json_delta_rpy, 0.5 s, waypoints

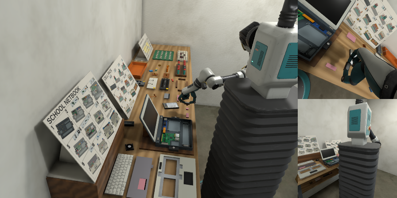R 248 -319 70, -5 1 -100, 96 -28 -5, 18, tips 17 24 107, 17 68 108, 7 45 63, -10 42 56, -22 41 51. Base. Camera 675 874 810, -13 -86 -50, -99 13 3

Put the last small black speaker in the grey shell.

{"arm": {"position": {"x": 0.3, "y": 1.2, "z": 0.3}, "rotation": {"roll": 0.0, "pitch": 0.0, "yaw": -0.5}, "grip": 0.03, "thumb": {"thumb_x": 0.6, "thumb_y": 11.1, "thumb_z": -3.5}, "index": {"index_x": 2.1, "index_y": -10.7, "index_z": -4.1}, "middle": {"middle_x": 0.0, "middle_y": 0.0, "middle_z": -0.1}, "ring": {"ring_x": -0.1, "ring_y": 0.2, "ring_z": -0.3}, "little": {"little_x": 0.6, "little_y": -0.4, "little_z": 0.4}}, "base": {"forward": 26.7, "left": 97.2, "turn_left": 0.1}}
